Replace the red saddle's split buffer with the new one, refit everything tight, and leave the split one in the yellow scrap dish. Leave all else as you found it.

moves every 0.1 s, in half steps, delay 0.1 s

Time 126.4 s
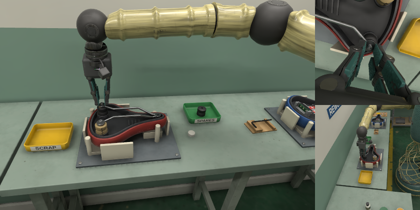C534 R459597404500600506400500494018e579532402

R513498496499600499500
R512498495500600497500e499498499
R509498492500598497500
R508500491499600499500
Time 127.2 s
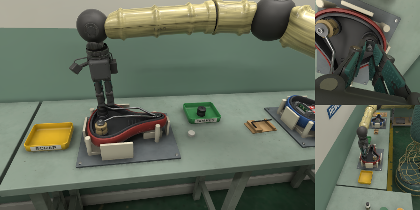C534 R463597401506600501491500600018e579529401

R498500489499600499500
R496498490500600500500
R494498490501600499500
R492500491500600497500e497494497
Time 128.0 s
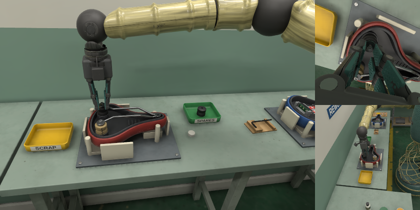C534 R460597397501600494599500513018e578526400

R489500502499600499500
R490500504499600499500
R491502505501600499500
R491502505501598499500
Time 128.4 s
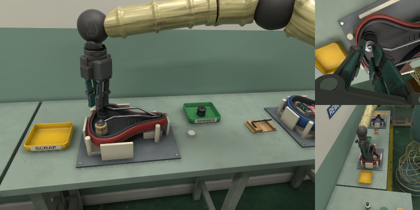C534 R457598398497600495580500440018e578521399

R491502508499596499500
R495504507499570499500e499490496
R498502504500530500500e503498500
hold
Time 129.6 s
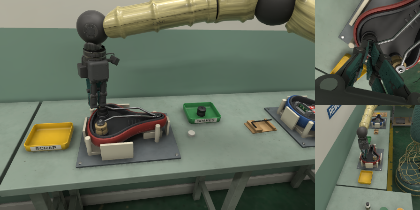C534 R456598398495600497558500419008e577518398

R510500494499400501500
R512500495500400503500
R513500496500400503500
R513500499500400500500
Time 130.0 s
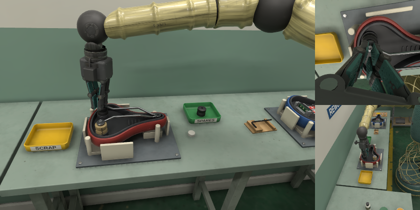C534 R459598397499600494598500482008e578523400

R511500501500400500500
R511500503500400500500
R510500505500400503500
R508500506500400503500
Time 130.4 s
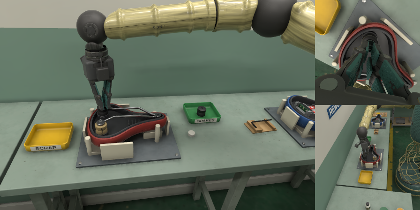C534 R461598398504600495583500555008e578527401

R506500510500400500500e500526503
R504502510500400500500e500528503
R502502511500400503500e501518504
R501502510500400503500
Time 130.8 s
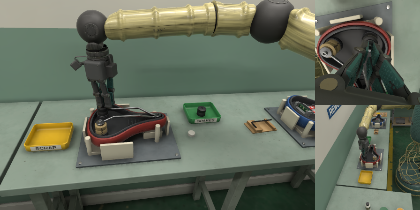C534 R463598400506600499522500598008e579531401

R498502510500400500500
R495502510500400500500
R494502508501400501500
R493502507501400501500
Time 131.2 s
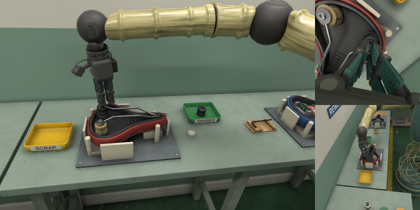C534 R462598402506600503448500585008e579532402

R491502505501400501500
R490502504500398500500
R489502502499398501500
R489502499499400501500
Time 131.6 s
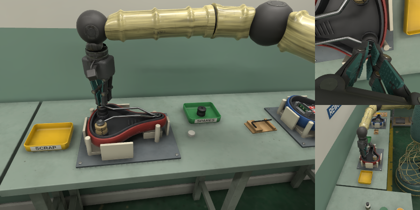C534 R460598404502600506403500525008e579533402

R489502499501400501500
R489502497501400501500
R489502494500400503500
R491502492500400503500e500518503
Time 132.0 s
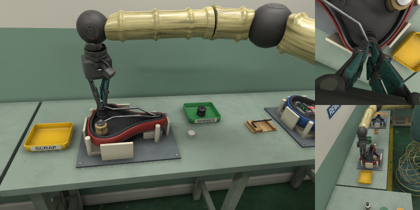C534 R457598403497600505418500443008e579535402

R494502490501402501500
R495502491500416500500
R499502496500454500500
R500502497500486500500
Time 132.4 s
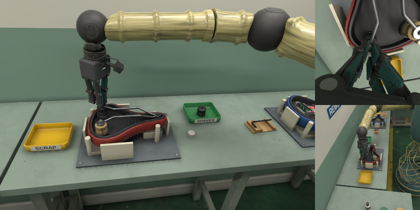C534 R456598402495600502462500408008e579537402

hold
hold
R501502501500518500510
R504500504500538500500
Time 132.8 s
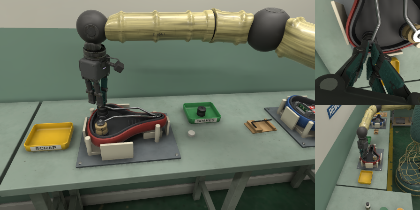C534 R456598402495600502462500407009e579537402

R505498506500566500500
R507496507500588500500
R508496506499598499500
R510496505499600499500e499494499
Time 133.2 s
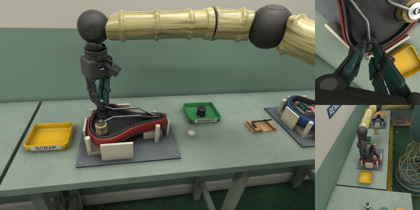C534 R457598403497600505420500440019e579535402

R511498503500600500500e497496500
R513500502500600500500e500492500
R513500499499600499500e500496500
R512498495499600499500
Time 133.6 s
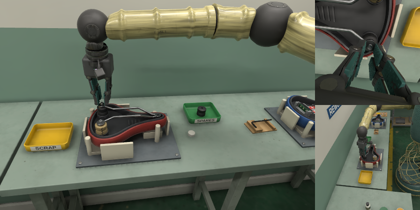C534 R460597404501600506401500513019e580534402

R510500494500600497500
R509500492500600497500
R508500491500600500500
R506500492500600500500
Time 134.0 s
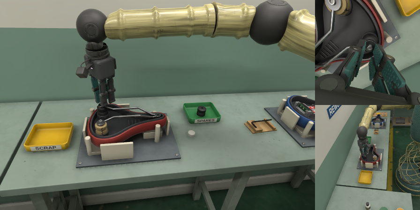C534 R462597402505600504438500578019e579532402

R505500490499600499500
R501500486499600499500
R499498487500600497500e499484496
R498498489500600497500e498478494
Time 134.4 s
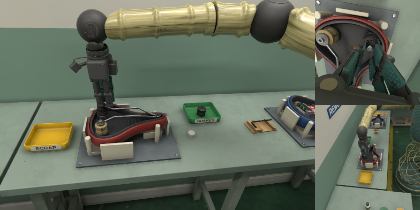C534 R463598400506600499510500600019e579531402

R496498490500600500500e499486499
R494500490500600500500
R492500494499600499500
R489500494499600499500
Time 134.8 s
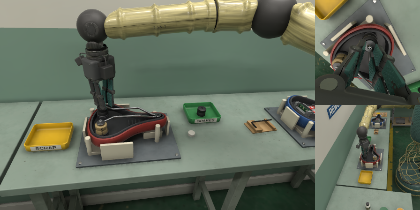C534 R462597398504600495576500565019e579527401

R490498495501600499500
R489498497501600499500
R489500499500600500500
R489500502500600500500
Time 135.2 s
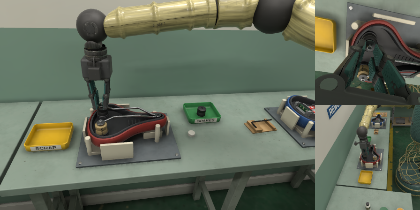C534 R459597397500600494600500493019e578524400

R490500504499600499500
R491502505499600499500
R491502508500598500500
R492502509501596499500e494466487
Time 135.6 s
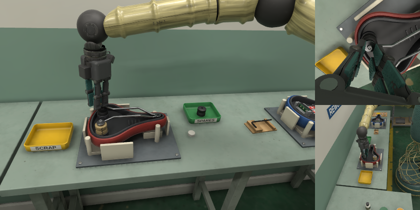C534 R457598398496600496567500426019e578520399

R496502504500570500500e492470488
R499502501500530500500
hold
hold
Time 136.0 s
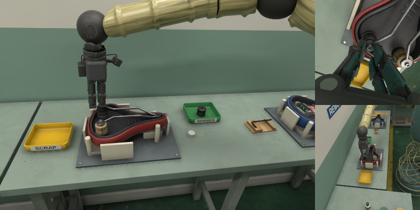C534 R456598399494600498532500405019e576514397

R501502499500484500481
R502502496500462500500
R505502493500434500500
R506502492499412501500
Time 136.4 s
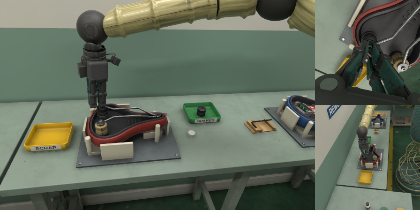C534 R456598399495600497550500413009e576515397

R509502492499400501500
R510502494500398503500
R512502495500398503500
R511502498500398500500
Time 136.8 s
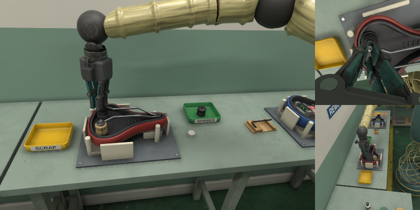C534 R458598397498600494595500469009e578520399

R511502501500398500500
R511502503499398501500
R511502506499398501500
R509502508500398503500
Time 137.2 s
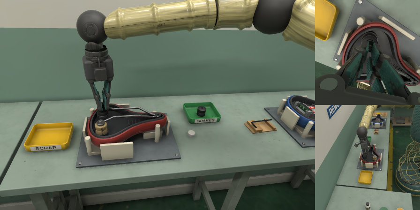C534 R461598397503600494590500544009e578524400

R508502509501398501500
R506502510501398501500e502528506
R505502512500396500500e502532506
R502502511499398501500
